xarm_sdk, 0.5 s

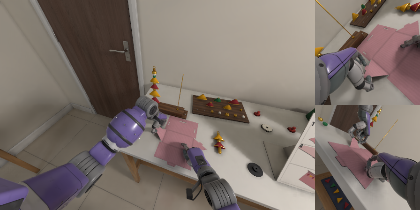R 418 -70 -14, 34 13 -93, 87 33 37, 0, tips 33 78 94, 29 110 121, 6 40 64, -10 37 59. L 515 100 23, -21 9 -97, -88 41 23, 22, tips 16 -21 107, 17 -71 108, 6 -44 66, -10 -41 58. Base. Camera 155 19 565, 70 17 -69, 23 -97 0
right.set_servo_cartesian([418.1, -69.6, -14.5, 158.6, 0.0, 110.7])
right.set_gripper_position(0)
right.move_thumb(32.8, 77.8, 94.1)
right.move_index(28.9, 110.1, 121.1)
right.move_middle(5.7, 40.2, 64.3)
right.move_ring(-9.9, 37.5, 58.8)
left.set_servo_cartesian([515.2, 99.6, 23.3, 166.6, -0.3, -115.1])
left.set_gripper_position(193)
left.move_thumb(16.3, -20.5, 107.1)
left.move_index(16.7, -70.9, 107.8)
left.move_middle(6.0, -43.6, 65.8)
left.move_ring(-9.9, -41.4, 58.1)
base.move(0.0, 0.0, 0.0)

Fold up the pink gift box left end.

right.set_servo_cartesian([416.1, -70.7, -20.1, 160.1, 0.3, 110.8])
right.move_thumb(32.7, 77.7, 94.1)
right.move_index(28.6, 99.1, 124.9)
right.move_middle(5.7, 40.2, 64.1)
right.move_ring(-9.9, 37.5, 58.7)
left.set_servo_cartesian([513.8, 87.9, 35.0, 160.9, -0.1, -109.6])
left.set_gripper_position(63)
left.move_thumb(17.1, -24.8, 105.3)
left.move_index(17.7, -65.4, 106.2)
left.move_middle(6.0, -44.8, 63.5)
left.move_ring(-9.9, -42.4, 56.7)
base.move(0.1, 0.0, 0.0)
